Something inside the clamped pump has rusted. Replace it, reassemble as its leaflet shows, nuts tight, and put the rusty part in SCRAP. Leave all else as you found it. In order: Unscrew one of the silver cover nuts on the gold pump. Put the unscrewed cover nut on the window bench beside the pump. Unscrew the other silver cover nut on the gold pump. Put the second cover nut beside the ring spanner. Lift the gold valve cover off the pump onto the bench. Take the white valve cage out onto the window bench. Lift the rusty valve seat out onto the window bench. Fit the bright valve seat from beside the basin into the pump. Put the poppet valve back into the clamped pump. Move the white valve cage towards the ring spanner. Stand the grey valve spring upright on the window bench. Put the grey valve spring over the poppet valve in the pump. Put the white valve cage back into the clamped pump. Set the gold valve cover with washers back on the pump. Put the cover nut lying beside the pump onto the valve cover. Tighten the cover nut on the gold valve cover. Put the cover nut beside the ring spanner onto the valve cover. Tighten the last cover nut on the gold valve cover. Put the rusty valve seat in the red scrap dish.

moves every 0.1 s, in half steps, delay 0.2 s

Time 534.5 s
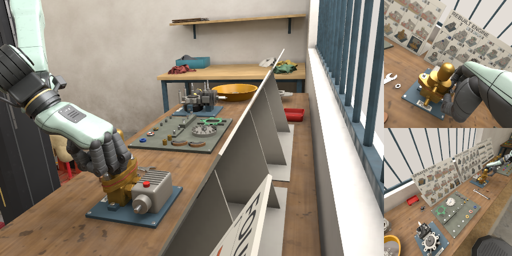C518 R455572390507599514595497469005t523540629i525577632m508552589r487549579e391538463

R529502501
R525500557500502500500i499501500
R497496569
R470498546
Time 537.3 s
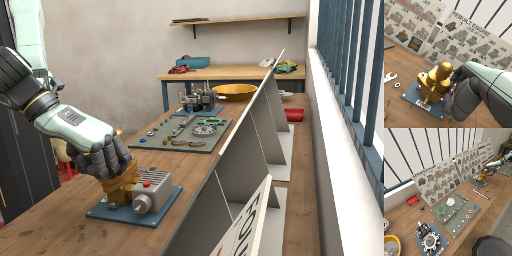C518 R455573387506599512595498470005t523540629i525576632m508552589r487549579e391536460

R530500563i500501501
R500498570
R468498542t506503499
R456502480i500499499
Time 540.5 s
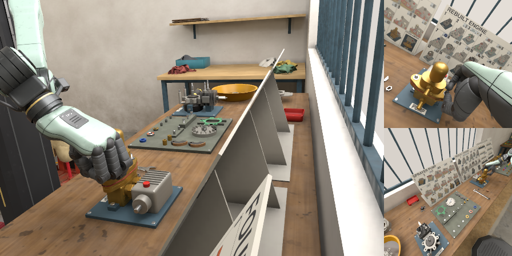C518 R457573386507599512594498465001t522540629i524569631m508552589r487549579e392538463

Rt500502500i500498499
Rt501505499i501498498m500500499r500500499
Rt501506499i501497498m500500498r500500498
Rm500500497
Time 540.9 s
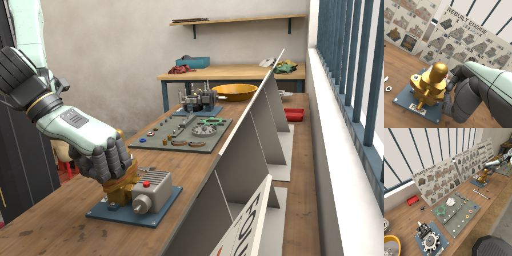C518 R457573386507599512594498465001t522540628i525567631m508552589r487549579e392538462

Ri500496498r500500498
Ri500495498
Rt500504498i501494497m500500499r500500498
Rm500500498
Rt500505498i501493497
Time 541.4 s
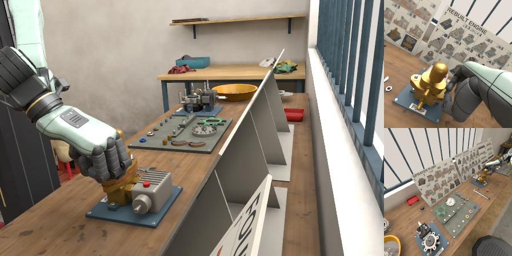C518 R457573386507599512594498465000t522541628i525567631m508552585r487549575e392538462

Rt501506497r500501499
Rt501507497i502492496m500500499
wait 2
R501502502500502500500t500508496i501491495m500500499r500500499
R499502503500514500500
R498502501500526500500t501511495i502489494m500500499r500500498
R498502501500530500500
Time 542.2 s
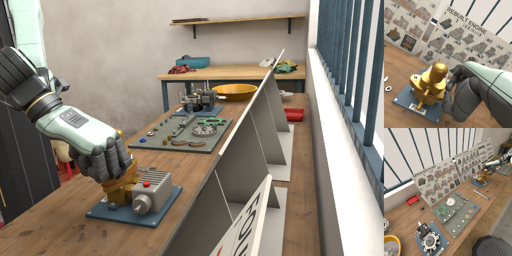C518 R457573386507599512593498463000t522541628i525567631m508552583r487550574e392539464

R498502501500530500500t502512495i502487493m500500499
R498502501500532500500
R498502501498532501500t503513494i502486492m500500498
R498504501498532501500
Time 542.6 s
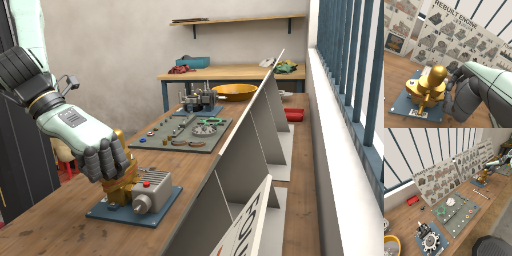C518 R457573386510599511582498443000t520541629i524567631m508552582r487550572e391543469

R498504501500532500500t505515493i503485491r500500499
R499504503500530500500
R499504503500528500500
R502504504500518500500t505516491i504484490m500501499r500501499
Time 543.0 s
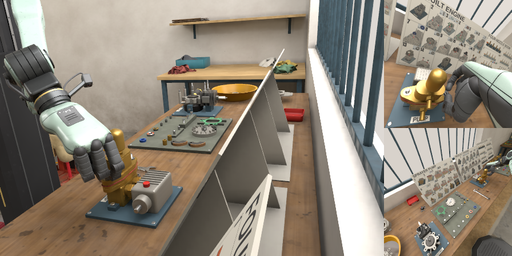C518 R456572386512599508566497425000t520541629i525567631m508552581r487550572e391546475

hold
Rt506517491i504483490m500501499r500501499
hold
R500500500t506519490i504482489m500500499r500500499
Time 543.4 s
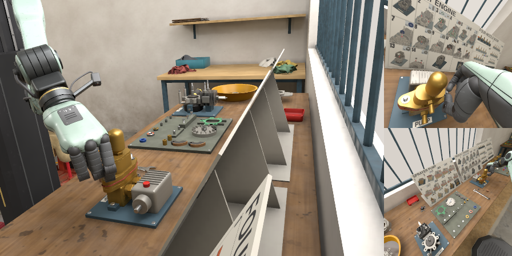C518 R456572386513599506558497419000t520541629i524567631m508554579r487551571e391547476

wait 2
Rt506520488i504481487m500500499r499500499
R500500500
Rt506521488m500500499
Rt506522488i504480486m500500499r500501499
hold
Rm500500499
Rt503511495i502490494
Rt500499500i501500500m500500501r500499501
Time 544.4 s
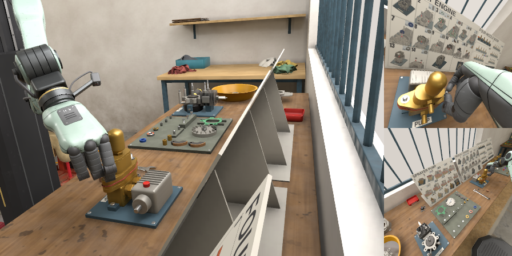C518 R456572386513599506558497419001t521540629i525567632m508553577r486551569e391547476

Ri500501500m500500501
Rt500499500
Rt500498500i499502500
Rt500498500i500502500
Rt500495500i499507500m500499503r500499503
Rt501496499i499507499m500499507r500499506
Rt501499499m500499508r500499507
Rt501502500m500500507r500499506
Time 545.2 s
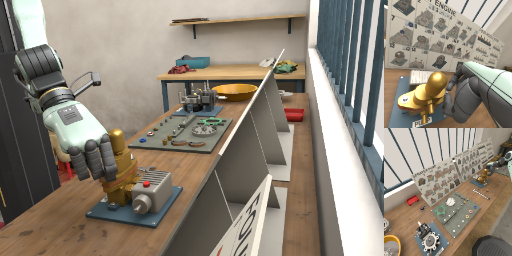C518 R456572386513599506558497419007t521536629i524572631m508553579r486550571e391547476

Rm499500505r500499504
hold
R501500502500492500500r500500501
R503502503500478500500
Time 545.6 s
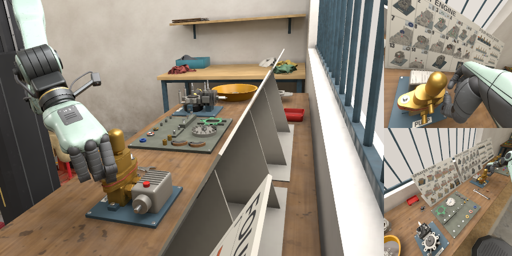C518 R456572386513599506558497419007t522537629i524576631m508552588r486549578e391547476

R504504500500470500500r500500501
R504502498500466500500i500499500
R502500499500466500500
R502498499500466500500
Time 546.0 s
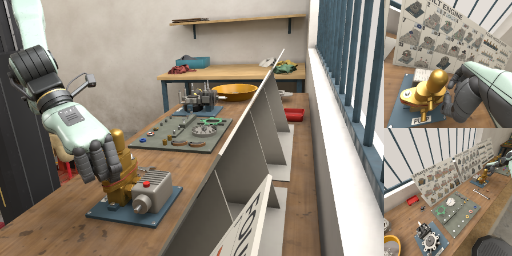C518 R457573386512599508571497430007t522538629i524576631m507552589r486549579e391545472

R500500500500466500500
R502498499502468499500
R502500499502468499500
R502498499500468500500
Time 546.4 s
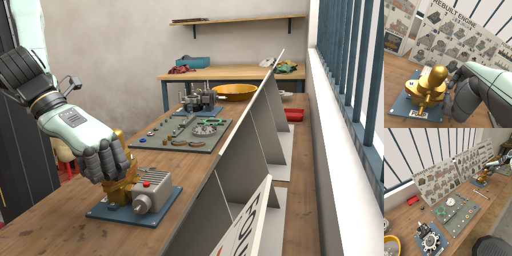C518 R457573386509599511587497451007t522538629i524575631m507552589r486549580e391541466

R501500502500468500500
R503500501500466500500
R502498499500466500500
R502498499502468499500
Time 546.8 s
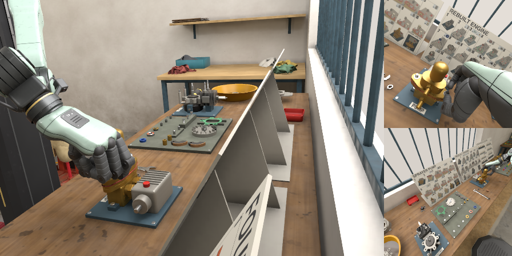C518 R457573386506599513597497475007t522538629i524575631m507552589r486549580e393535459

R503500501502468499500
R501500502500468500500
R501498502500466500500
R503498501500466500500
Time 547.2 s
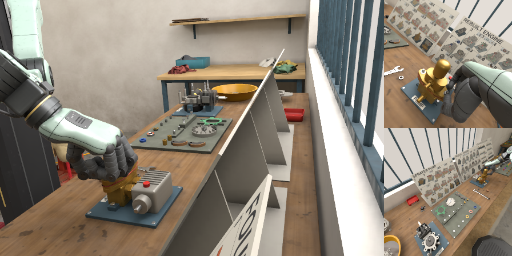C518 R458573386503599514600497500007t522538629i524575631m507552589r486549580e395527452

R503500501500468500500
R503500501500468500500
R503498501500476500500
R500498500
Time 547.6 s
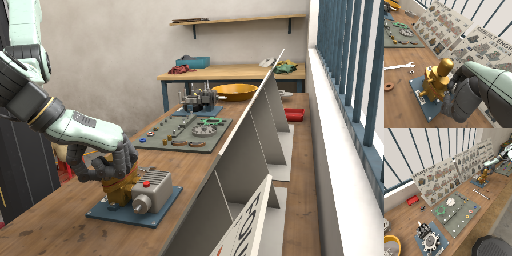C518 R458573387499599514597497526007t522538629i524575631m507552589r486549580e399516445

hold
hold
Rt501499500
Rt500502500i500496500
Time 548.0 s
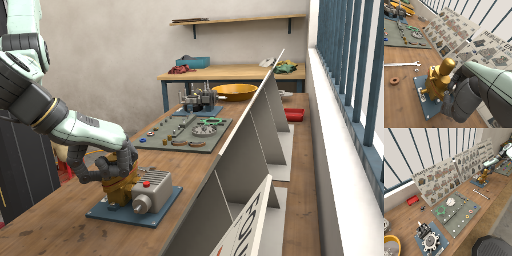C518 R458573387498599514594497533007t522538629i524575631m507552589r486549580e400514443

Rt500504500i500495500
Ri501495500
Rt500503500i501495500
Rt500498500i500495500
Ri500497500
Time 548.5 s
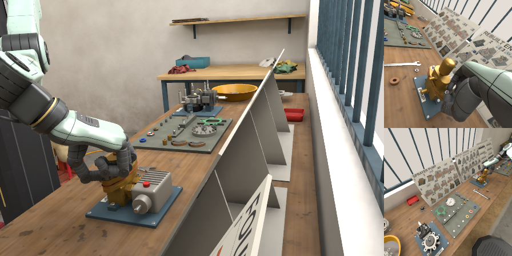C518 R458573387498599514594497533002t522540629i524570631m507552589r486549580e400514443

Rt501503498i501497498m500500499r500500499
Rt501506498i501496497m500500498r500500498
Rr500500497
Rm500500498
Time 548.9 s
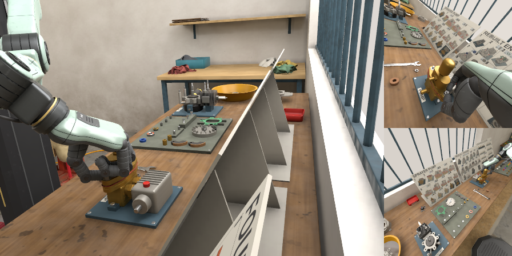C518 R458573387498599514594497533001t522540628i525568631m507552588r486549579e400514443

Ri501495498
Rt501505498m500500498r500500499
Rt501506498i501494497r500501498
hold
Rt501507497i501493496m500500499
hold
R500500500500508500500t501509496i501491496m500500498r500500499
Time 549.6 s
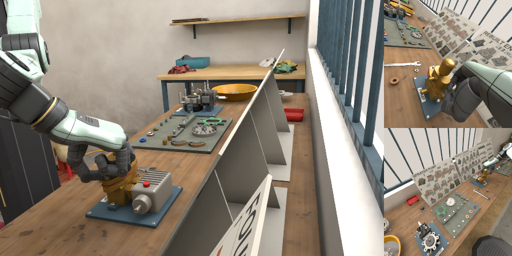C518 R458573387498599514594497533000t522541629i525568631m508552585r486549575e400514443

R500500500500524500500
R497500499500534500500
R497502499500536500500t502511495i502490495r500500499
R497502499500536500500
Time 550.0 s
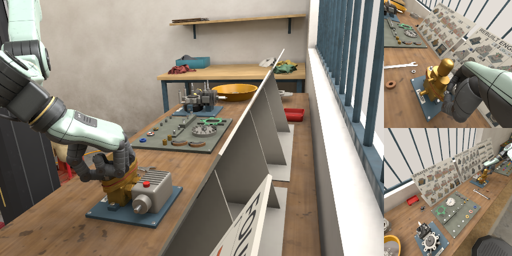C518 R458573387500599514598497518000t521541629i524568631m508552583r486549574e397521448

R497502499500538500500t503512494i502489494m500501499r500500499
R498502501500538500500
R498502501500536500500t504513494i502489494m500500499r500500499
R499502503500526500500
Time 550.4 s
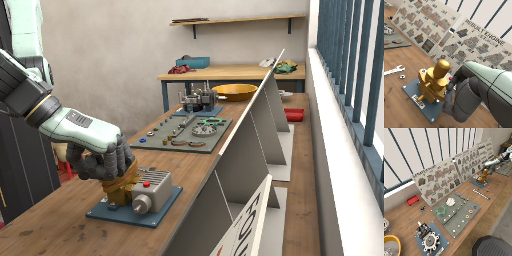C518 R458573386504599514599497490000t520541629i525567631m508553582r486549573e394531455

R499502503500512500500t504514493i502489494m500500499r500501499
Rt505515492i503488493
hold
R500500500t505516492i502487492m500500499r500500499
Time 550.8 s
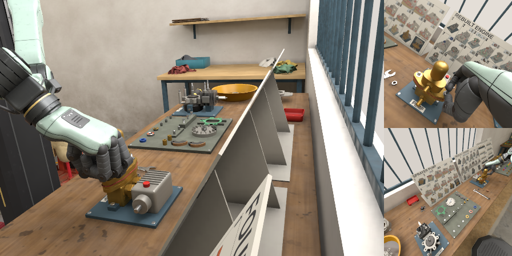C518 R457573386506599513598497478000t520541629i525567631m508553581r486550572e393534459

hold
Rt503517491i498485491m500500498r500500499
Rt503517490i498485490r500500499
Rt504518490i499484490
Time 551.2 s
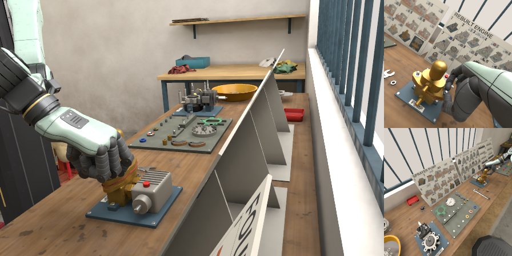C518 R457573385506599513597497478000t522541629i529567631m508553580r486550571e393534458

R500500500500500500500
Rt506519489i502484489r500501499
hold
Rt506520488m500501499
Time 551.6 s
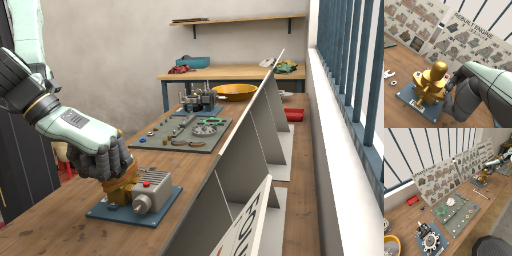C518 R457573386506599513598497478000t521541629i525566631m508553579r486551570e393534458

R500500500t503514493i502489494
Rt501503499i501497499m500499500
Rt500499500i500501500m500499501
hold
Rt500498500i500502500
hold
Rt500496500i499506500m500500503r500499503
Rt501496500i499507500m500500506r500498506
Rt501498500m500500507r500499506
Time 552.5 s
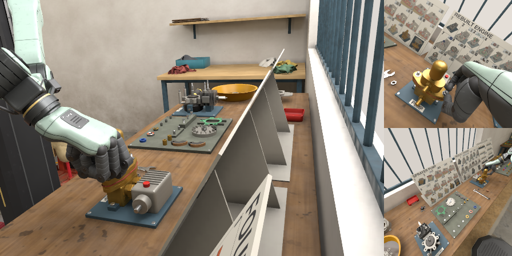C518 R457573385506599513597497478002t521539629i525568631m508553579r486551569e393534458

Rm500500503r500499506
Rm500500503r500499504
Rt500501500m500500503r500499503
R501500502500496500500
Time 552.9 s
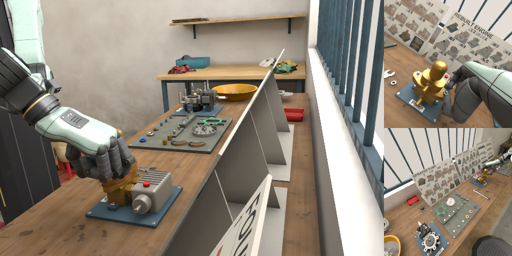C518 R457573385506599513597497478008t522537629i524575631m508552585r486549577e393534458

R502500506500480500500m500500502
R502502506500468500500
R503500503500464500500t500500499m500500501
R503500501500464500500
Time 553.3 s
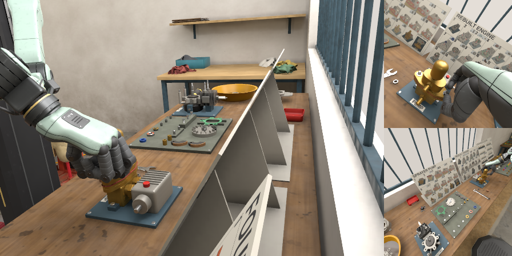C518 R457573386504599514599497488007t522537629i524575631m508552589r486548579e394531455

R503500501500464500500
R503500501500464500500
R503498501500464500500
R501498502500470500500
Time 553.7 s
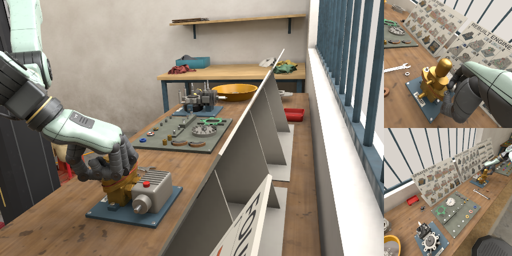C518 R458573387500599514599497516007t522537629i524575631m508552589r486548579e398521447

R501498502500484500500
hold
hold
Ri500499500
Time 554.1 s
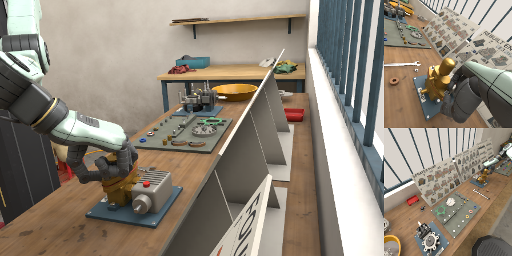C518 R458573387498599514594497533007t522537628i524575631m508552589r486548579e400514443

Rt500503500i500495500
Rt500504500
Ri501495500
Rt500498500i501495500
Ri501495500
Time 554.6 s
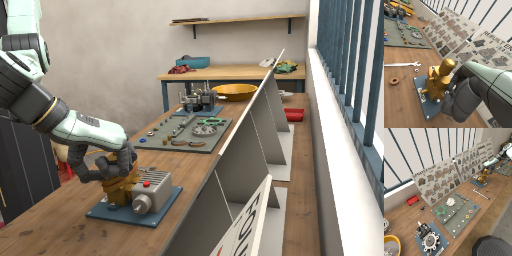C518 R458573387498599514594497533003t522540629i524571631m508552589r486548579e400514443

Ri500497500
Rt500504499i500497498m500500499
Rm500500498r500500498
Rt501505499i501497498
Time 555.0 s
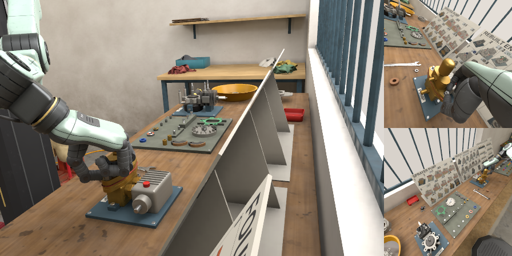C518 R458573387498599514594497533002t522538628i525567631m508552589r486548579e400514443

Ri501496498m500500498r500500498
hold
Rt500505498m500500498r500500499
Ri501495497r500501498
Rt501506498i501494497m500500498
hold
Rt501507497i501493496m500500498r500500499
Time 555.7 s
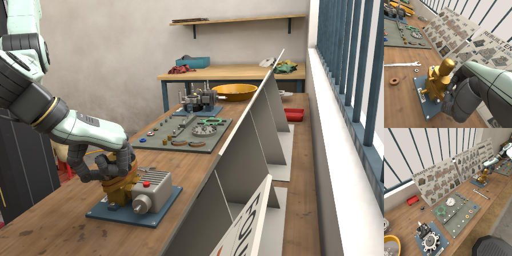C518 R458573387498599514594497533001t522540629i525567631m508552585r486549575e400514443

Ri501492496
Rt501508497r500500498
R499500498500510500500t501509496m500501498r500501497
R499502498500526500500i502491495m500500497r500501497
R497502499500534500500t502510496i502490495m500500496r500501497
R497502499500536500500t502511495i502490494m500500497
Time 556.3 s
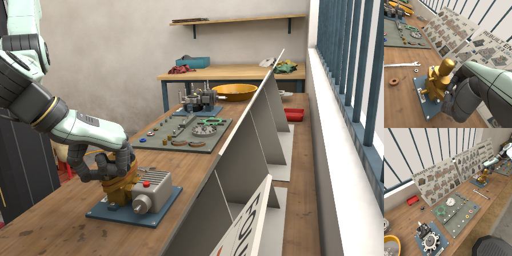C518 R458573387499599515596497528001t522540629i524567631m508553582r486550572e398518446

R497502499500538500500i502489494
R498502501500538500500t503512495
R498502501500536500500t503512494i502489494m500500501
R498502501500536500500t504513494i502488494r500500501
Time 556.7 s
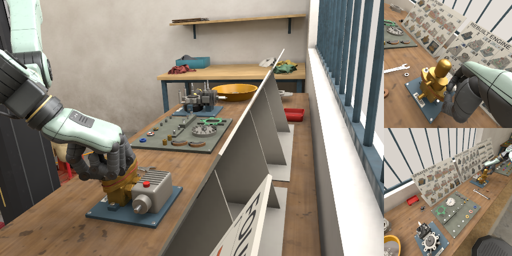C518 R458573386503599514600497500001t520540629i525567631m508553579r486551570e395529454

R498502501500526500500i502488493
R499502503t505514493
Ri503488493
Rt506515492i503487492
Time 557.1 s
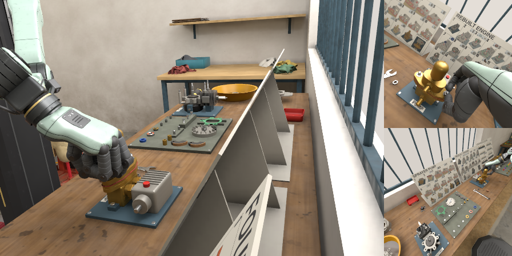C518 R458573386506599513598497478000t520541629i525566631m508553579r486551571e393534458

R501500502
Rt503516492i499485491r500500499
Rt504517491i499485490m500500499
hold
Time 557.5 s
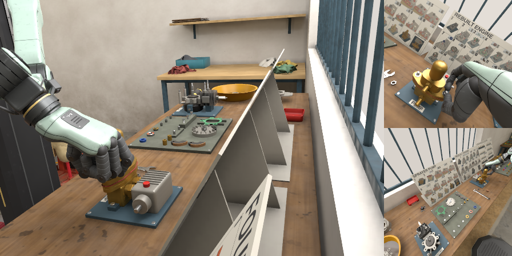C518 R457573385506599514598497478000t522541629i529566631m508553580r486551571e393534458

R500500500t506518490
hold
Rt506519489i503484490m500501499r500500499
hold
